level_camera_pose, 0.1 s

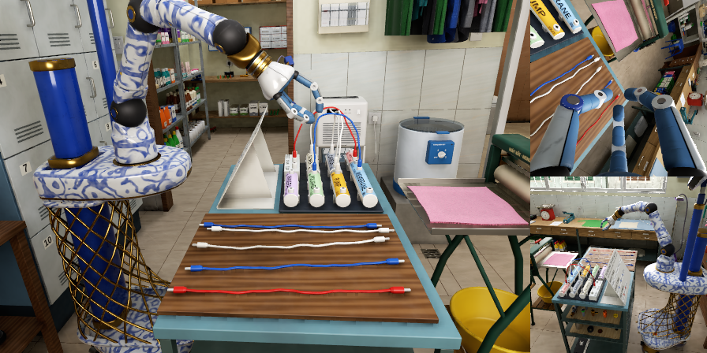R 103 181 842, 72 69 -5, 29 -36 -89, 21, tips 0 -19 147, 16 9 147, -16 9 147. Base. Camera 1345, -1 37 93, 100 4 0
R526545461572569495529464411021t500500500i500500500m500500500 B500500500

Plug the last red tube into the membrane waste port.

B503451501
